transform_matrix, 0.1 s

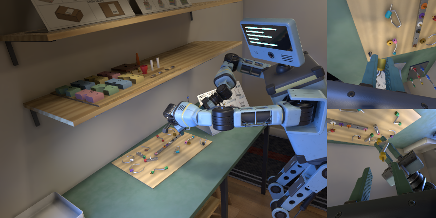R 553 72 278, 76 32 -57, -38 93 2, 36. L 641 114 186, -6 -49 -87, 69 -65 32, 15. Base. Camera 287 1365 916, 31 -86 -40, -95 -28 -12
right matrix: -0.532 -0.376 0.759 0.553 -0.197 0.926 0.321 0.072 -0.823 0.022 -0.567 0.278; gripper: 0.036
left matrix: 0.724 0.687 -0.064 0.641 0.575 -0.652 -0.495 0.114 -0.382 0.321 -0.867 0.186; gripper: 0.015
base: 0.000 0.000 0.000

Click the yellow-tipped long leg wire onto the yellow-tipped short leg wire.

right matrix: -0.536 -0.381 0.754 0.554 -0.198 0.924 0.326 0.072 -0.821 0.026 -0.570 0.270
left matrix: 0.667 0.741 -0.075 0.636 0.607 -0.600 -0.522 0.113 -0.432 0.302 -0.850 0.181; gripper: 0.000
